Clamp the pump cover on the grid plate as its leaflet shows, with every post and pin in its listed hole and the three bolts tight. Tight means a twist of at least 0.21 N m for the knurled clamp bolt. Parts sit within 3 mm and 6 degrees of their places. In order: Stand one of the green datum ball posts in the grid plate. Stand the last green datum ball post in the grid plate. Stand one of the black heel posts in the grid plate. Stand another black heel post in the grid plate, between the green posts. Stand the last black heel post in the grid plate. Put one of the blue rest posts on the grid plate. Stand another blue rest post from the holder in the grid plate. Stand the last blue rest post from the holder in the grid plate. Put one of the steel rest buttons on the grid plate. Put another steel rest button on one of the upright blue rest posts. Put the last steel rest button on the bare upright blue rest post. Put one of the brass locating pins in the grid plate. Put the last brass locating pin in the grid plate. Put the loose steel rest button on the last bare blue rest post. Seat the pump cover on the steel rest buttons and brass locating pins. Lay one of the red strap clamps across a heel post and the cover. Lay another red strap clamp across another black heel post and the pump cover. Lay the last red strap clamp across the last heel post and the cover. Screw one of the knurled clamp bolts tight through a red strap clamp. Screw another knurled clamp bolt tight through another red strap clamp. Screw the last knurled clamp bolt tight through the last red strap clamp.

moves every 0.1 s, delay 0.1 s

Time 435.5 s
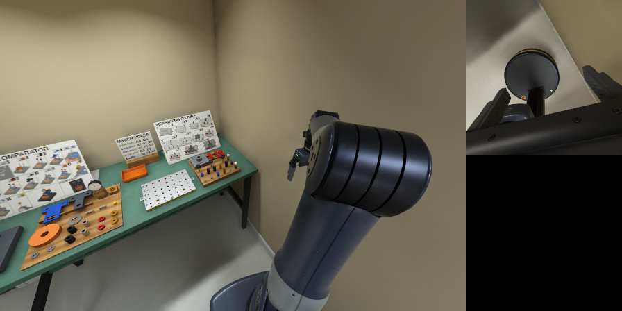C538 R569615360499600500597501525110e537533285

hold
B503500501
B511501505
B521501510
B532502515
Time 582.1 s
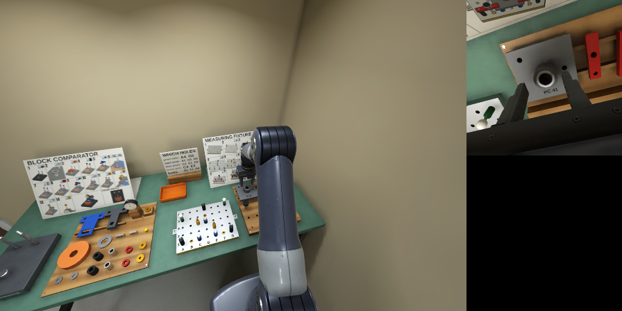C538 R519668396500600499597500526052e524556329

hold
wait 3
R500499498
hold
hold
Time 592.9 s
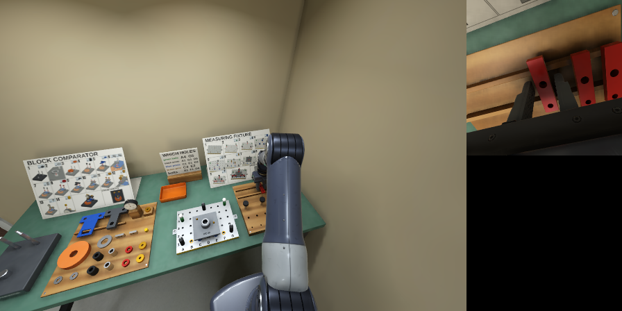C538 R540682400500600499597500525031e535566338

hold
hold
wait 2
R500488499
R498475497500501500500
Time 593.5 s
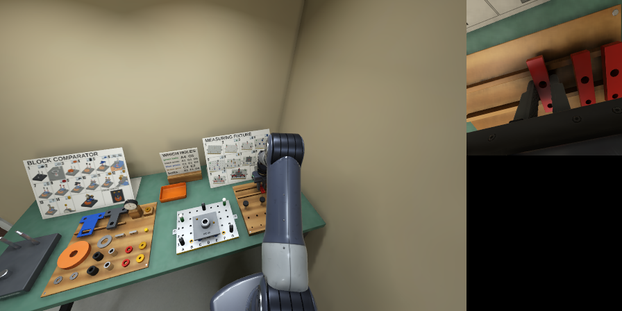C538 R540682400500600499597501525019e535566338

R490465490500505500500
R480464482500511500500
R470471474500516500500
R464481468500519500500
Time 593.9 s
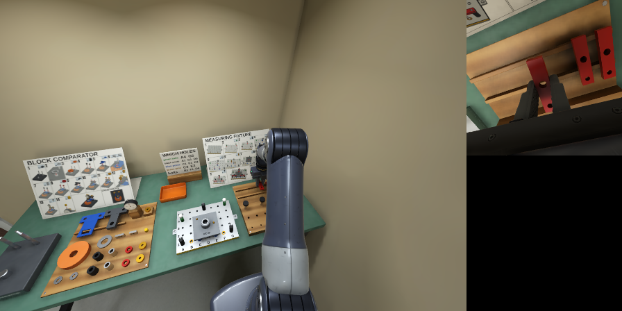C538 R535669397500600500599500517019e533557330

R460489464500521501500
R459493464500521501500
R459496464499521501500
R459497464499521501500
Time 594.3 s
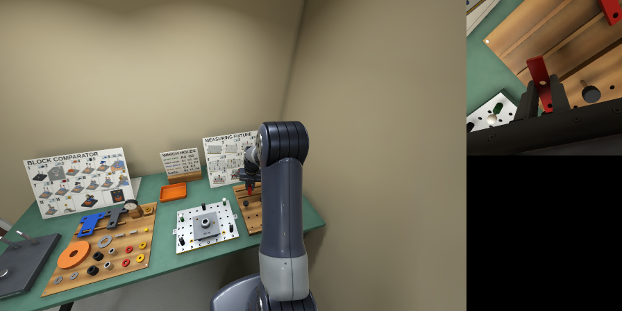C538 R519664382500600500599500487019e525548319

R460497465500521501500
R458496464500521500500
R459496464499521500500
R459496464499521501500
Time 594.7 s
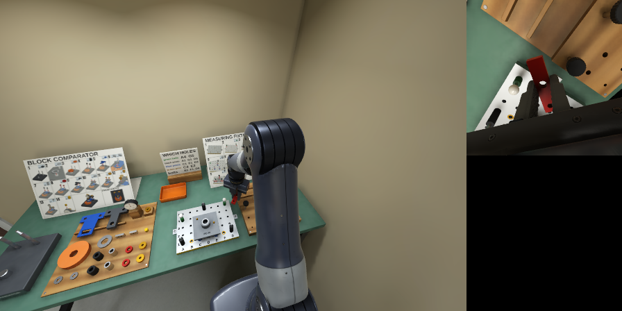C538 R501662367500600500590500457019e517543310

R459497464500521501500
R459497464500521501500
R459496464500521501500
R459496464499522501500
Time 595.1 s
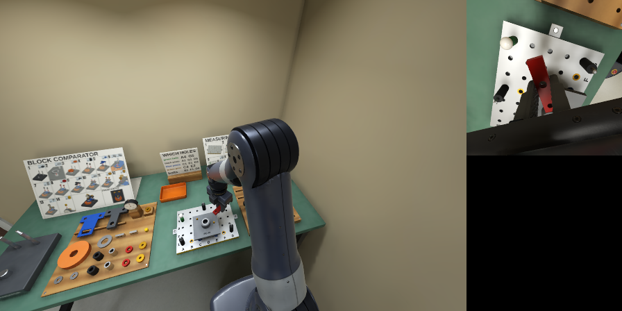C538 R483661351500600500572500431019e511540301

R458497464499522501500
R459498465499521501500
R460501466500520501500
R463505469500519501500
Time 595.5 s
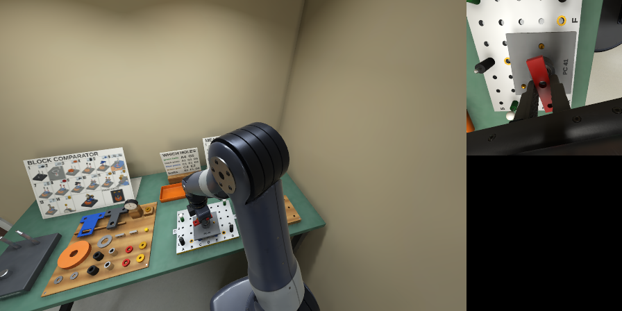C538 R465660336500600499547500412019e505539294

R473510477499515501500
R484514486499509501500
R493510494500504501500
hold
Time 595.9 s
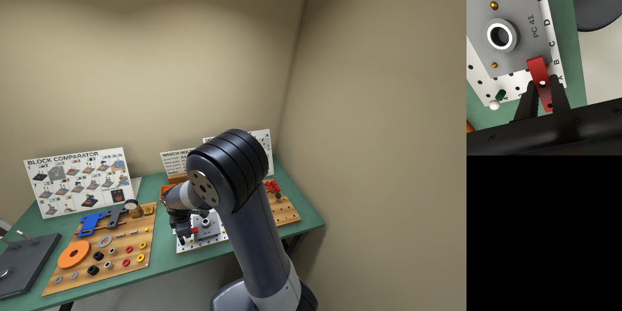C538 R453664326499600499527499404019e498541292

R501499500500500500500
hold
hold
R502502500500500499500
R502504500
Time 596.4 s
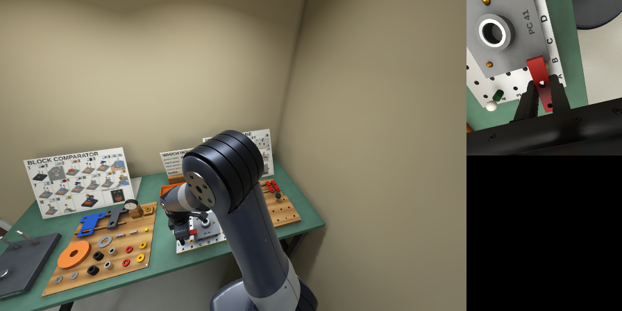C538 R453665325499600499525500403019e497541292

R501505500500499499500
R501504499
R501504499500500500500
R501504500
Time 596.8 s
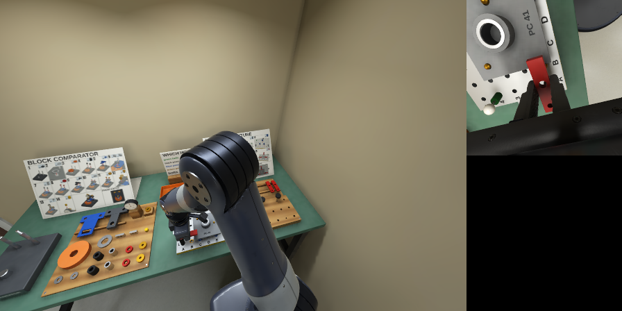C538 R453667325501600499526499404019e495542293

R501505500
R501506500
R501506500
R501506500
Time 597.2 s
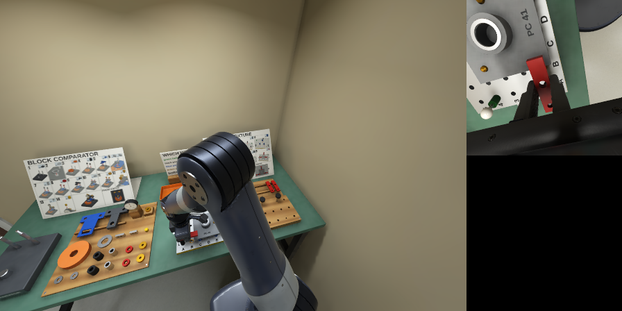C538 R453669325501600499526499403019e494543294

hold
hold
hold
R501501500500500500510
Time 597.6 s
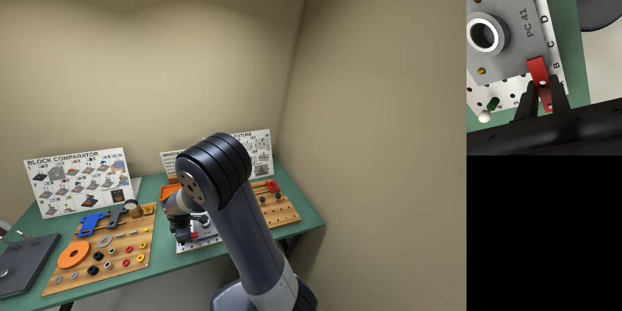C538 R453671325500600499526499403019e493544295

R501501500500500500508
hold
hold
R502493500
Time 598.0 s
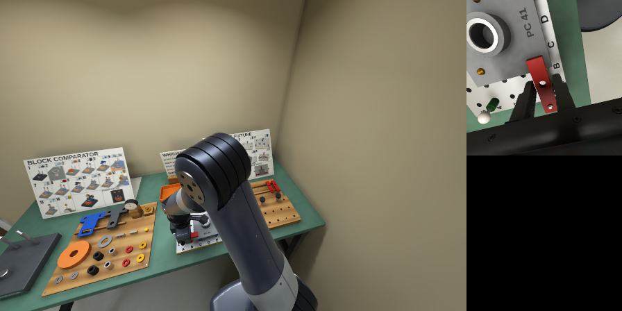C538 R453671325500600499526499403027e493544295

R503481500
R510473506500497500500
R521471515500491500500
R532477524500486500500
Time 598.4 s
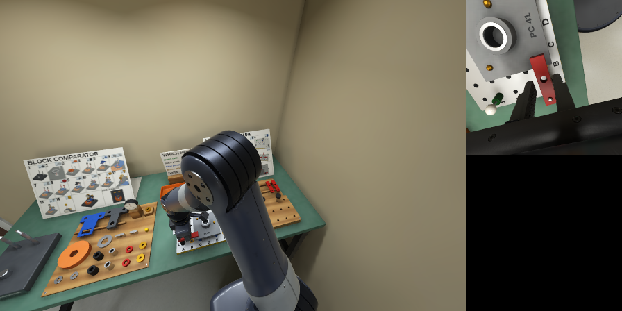C538 R455665326500600499528499404027e498541293

R540486529500483500500
R543495531500481499500
R544500532500481499500
R544503532500481500505
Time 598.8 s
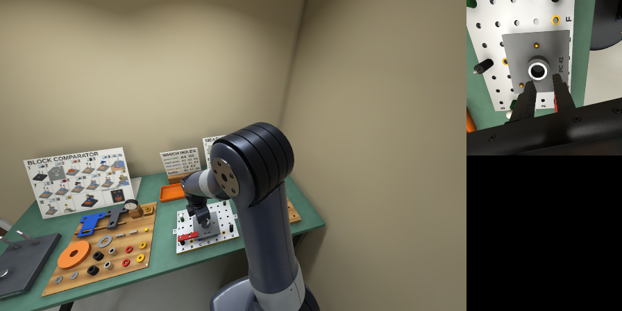C538 R470658338500600499550499414027e507538294

R544504533500481500500
R544504533500481499500
R544504532500481499500
R544504532501481500500
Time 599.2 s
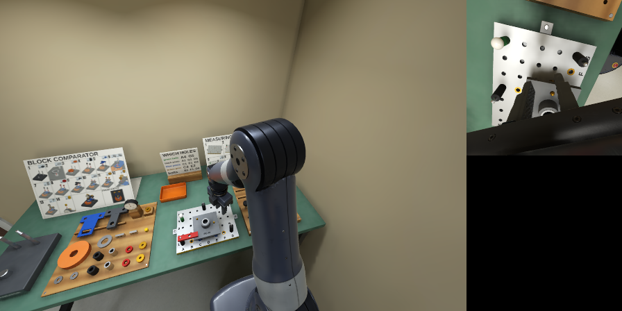C538 R488660352500600498572499431032e514539300

R544504533501481500500
R543504533500481499500
R543504532500481499500
R544504532500481499500
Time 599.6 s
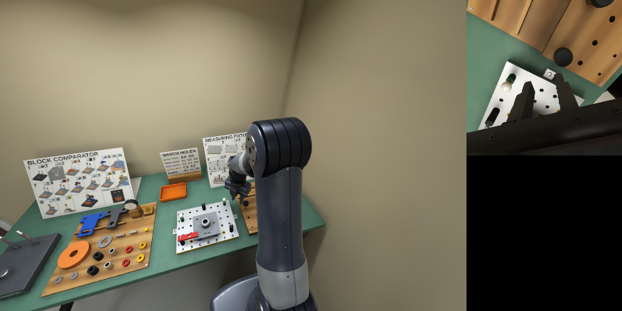C538 R507661366500600499589499454032e520542309

R544504532500481500500
R543504532500480500500
R544504532501480499500
R543505531501481499500
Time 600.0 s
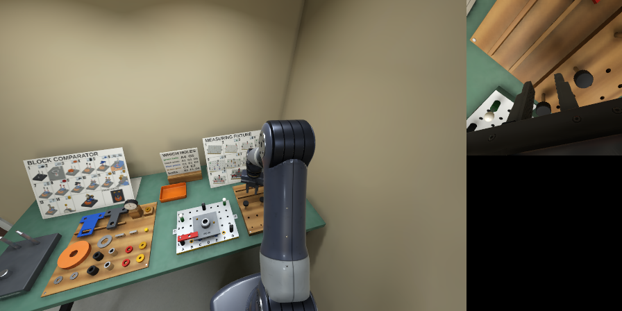C538 R526663380500600498598500482032e528547318

R543506532500481500500
R541509530500482500500
R539514528500482499500
R530518522500485499500
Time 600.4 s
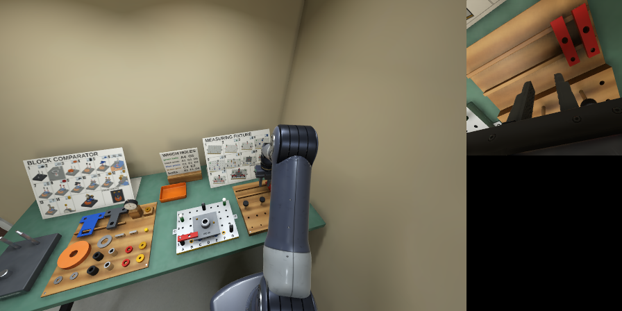C538 R544666394500600499600500510032e537555328

R518521513501491500500
R508516505501495500500
R503508501
hold
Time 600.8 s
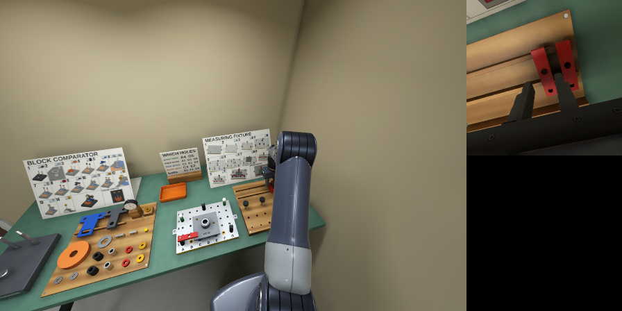C538 R553675401500600499597500526032e541564335

hold
hold
R500506501
R501513502501501501500
R501516501
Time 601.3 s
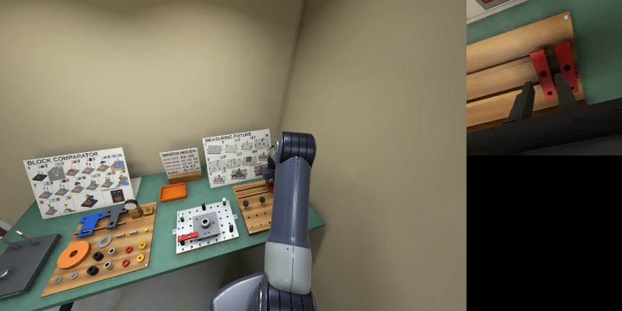C538 R553676401500600499597500526032e542564336

R500513500
R499508499
R500503500
hold
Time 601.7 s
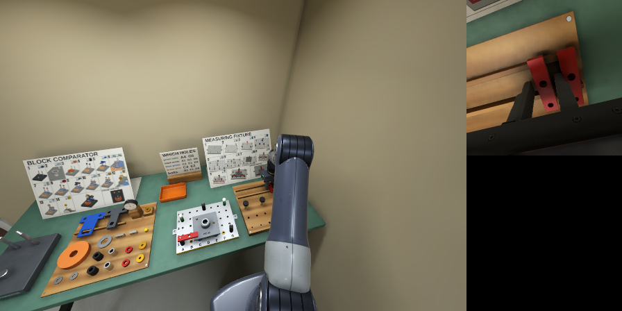C538 R553682402500600500597501525032e542568338

hold
R500499499500500500468
hold
hold
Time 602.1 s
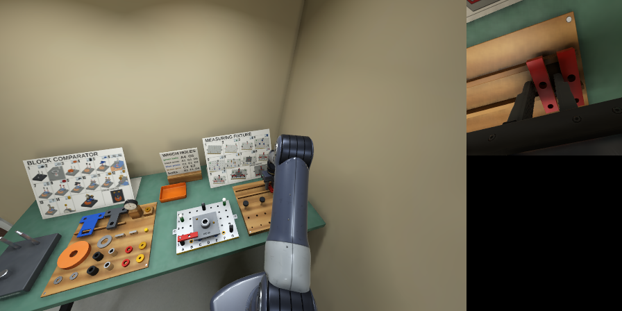C538 R553682402500600500597501525026e542568339

hold
hold
hold
R500487499
R499474497500499500500
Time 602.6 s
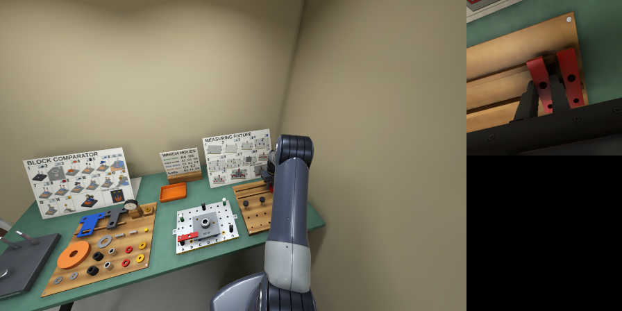C538 R553682402500600499597501525019e542568339

R493463491500495500500
R486460484500489500500
R476467474500482500500
R468480465499477500500
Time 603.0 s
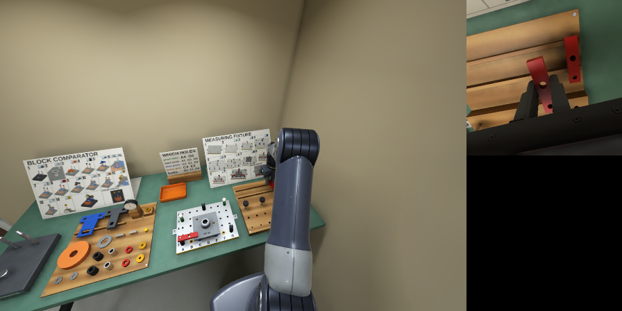C538 R549667397500600500593500536019e540559331

R463489460499474500500
R463494460500473500500
R462497460500473500500
R463499460499473500500
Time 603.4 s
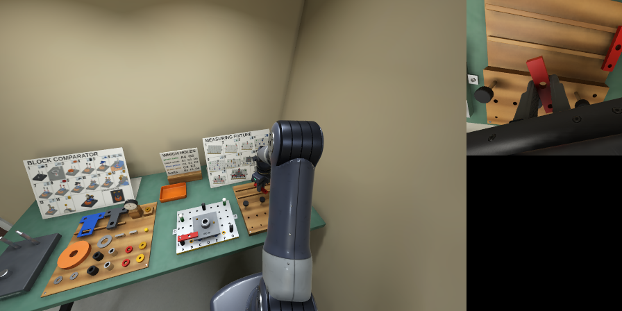C538 R533662381500600500572500569019e532548319

R462499459499473501500
R463499460500474501500
R463499460500473500500
R463499460499473500500
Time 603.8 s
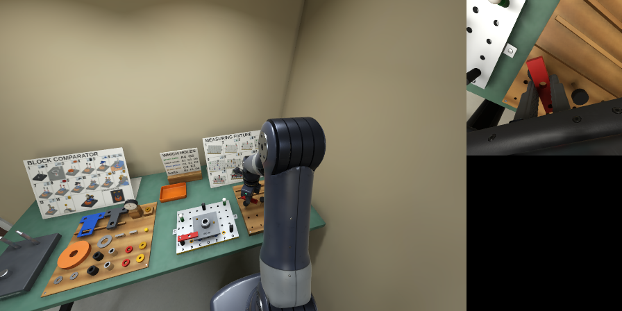C538 R517662363500600500539500592019e525541308

R463499460499473501500
R463500460500474501500
R464501462500475500500
R466503464499476500500
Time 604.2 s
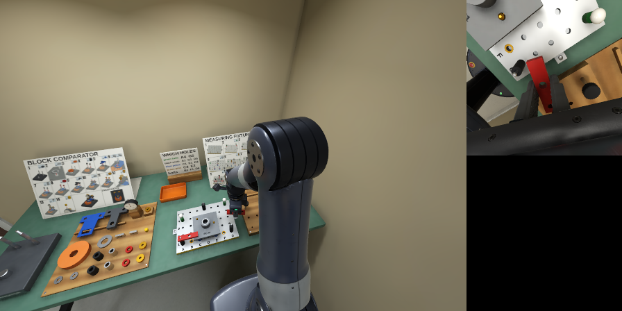C538 R501662346501600500500500600019e519537298

R474507472499481501500
R483509481499488501500
R491506491500494501500
hold
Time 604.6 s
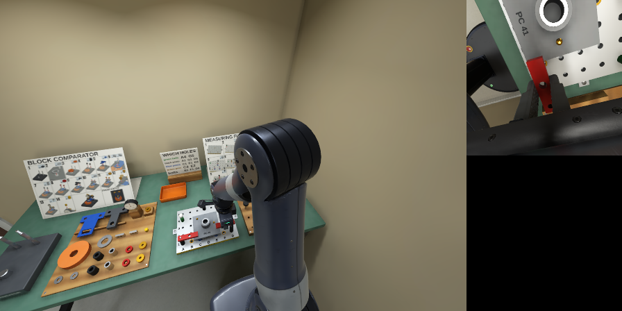C538 R491665335501600499475501597019e515536294

R501500500
hold
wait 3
R501500501
hold
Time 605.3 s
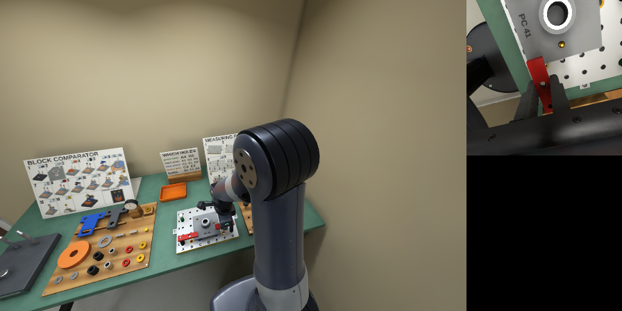C538 R491665335500600500475500597019e515536294

hold
hold
R500501500
R500503500499500500500
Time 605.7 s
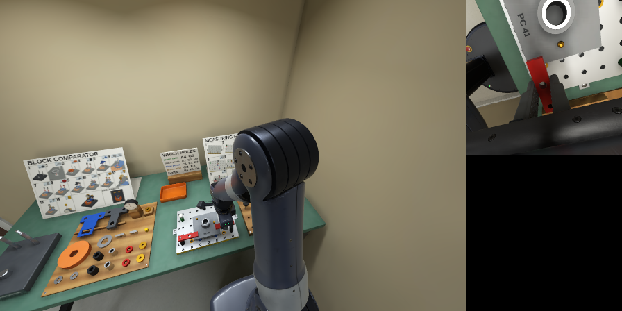C538 R491665335500600500475500597019e514536294

R500504500
R501504500
R501504500
R501505500
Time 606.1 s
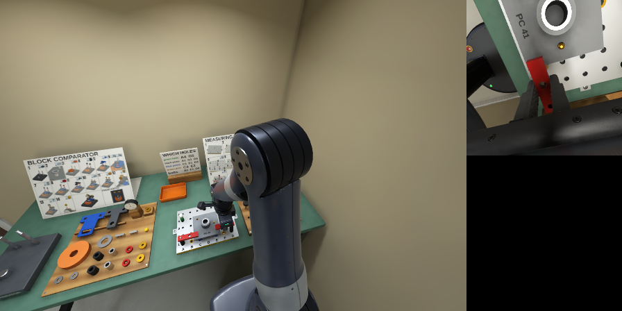C538 R491667336500600499475501597019e514537296

R500505500
R500505500
R501506500
R501507500
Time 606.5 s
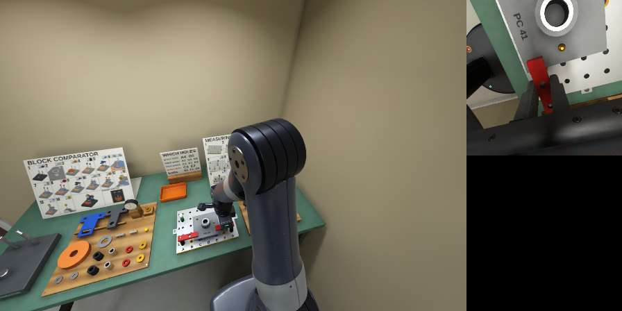C538 R491670336500600499475501597019e512538298

hold
hold
hold
R501501499500500500510
R501501499500500500508
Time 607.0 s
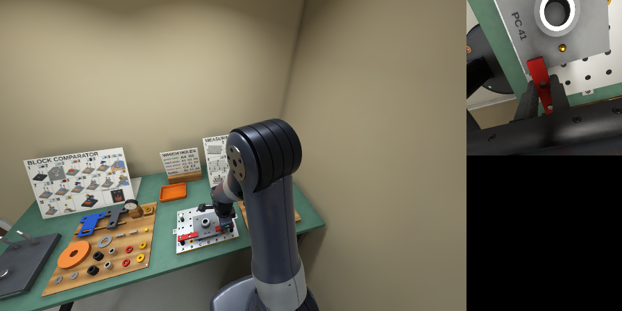C538 R491671336500600499475501597019e512539299

R500500500
R500499500
R501493500
R502483501
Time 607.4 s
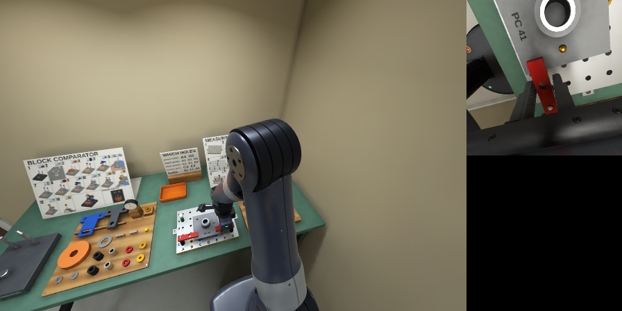C538 R491671336500600499475501597027e511539299

R508475507500504500500
R519472516500511500500
R528477526500517500500
R534487531500521500500
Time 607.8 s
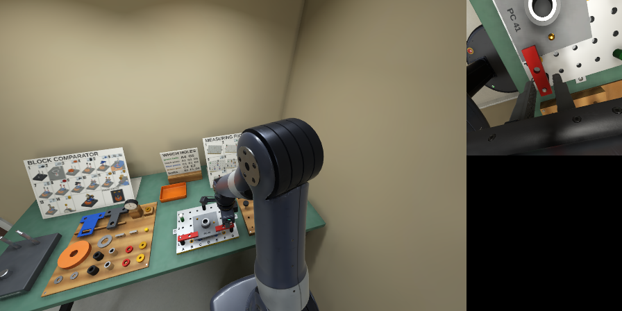C538 R494662339500600499482501598027e517536293

R538495536500523500505
R539501536500523499500
R539505536500523499500
R538506536500524499500
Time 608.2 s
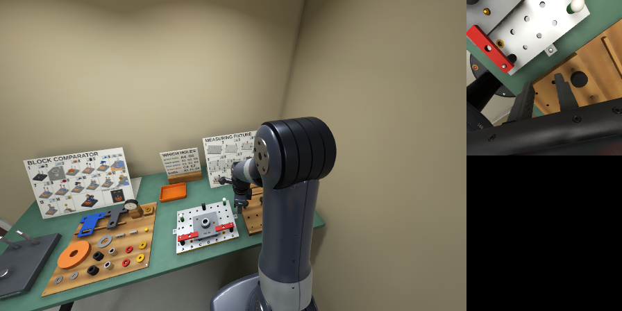C538 R509659354499600499515502599032e522537299

R538505536501524500500
R538505536501523500500
R538505536500523499500
R538505536500523499500
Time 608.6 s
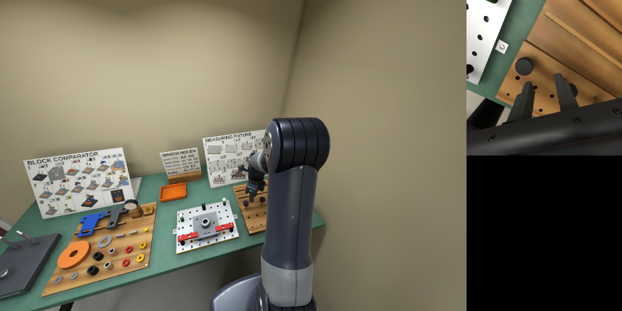C538 R526661370499600499549502587032e528542310

R538505535501523499500
R538505535501523499500
R537506535500523500500
R537507535500523500500
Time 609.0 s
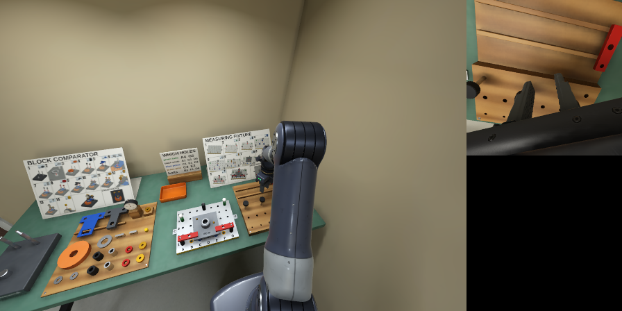C538 R542663386499600499576501565032e536550322

R535511533501522500500
R532515530501521499500
R526518524501518499500
R516520514500512500500
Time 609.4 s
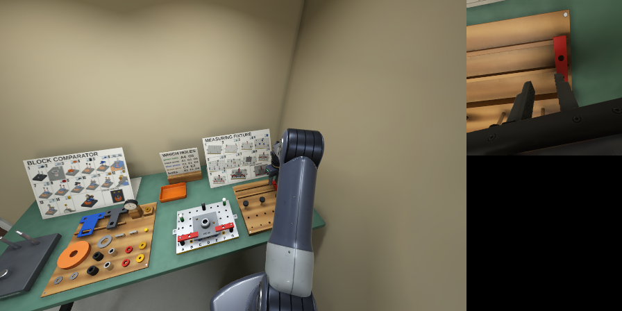C538 R557668400499600499593501536032e544561333

R506516506501505500500
R502508501
hold
R500498499500500500500
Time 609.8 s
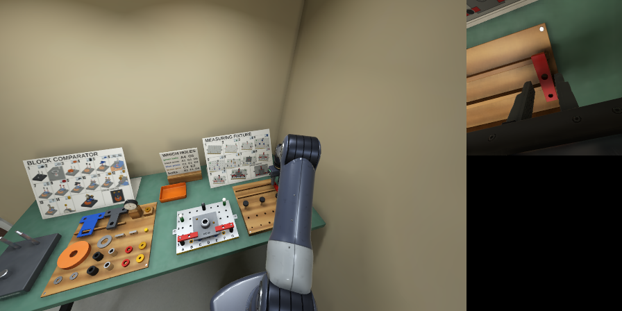C538 R562675404499600499597501526032e546567337

hold
hold
R501507499
R502514499500501499500
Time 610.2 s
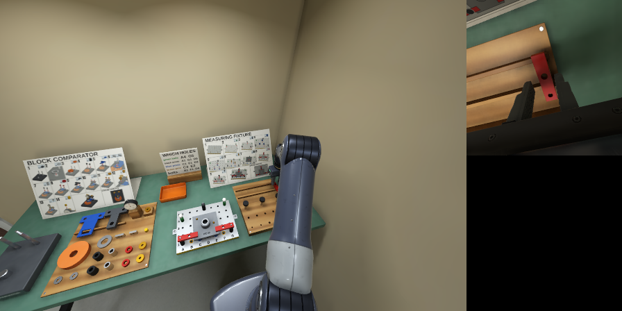C538 R562675404499600499597501525032e546567337

R501515499
R500512499
R500508499
R500504499
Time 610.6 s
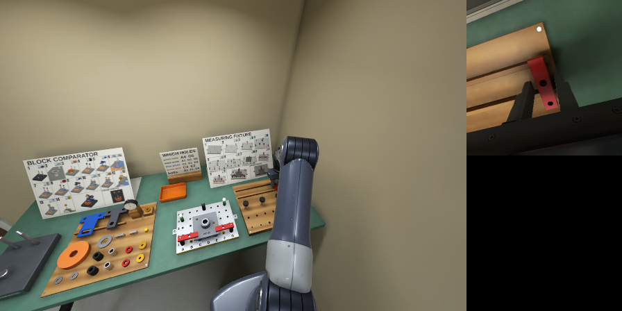C538 R562681404500600499597500525032e547570339

hold
hold
R500499499500500500468
hold
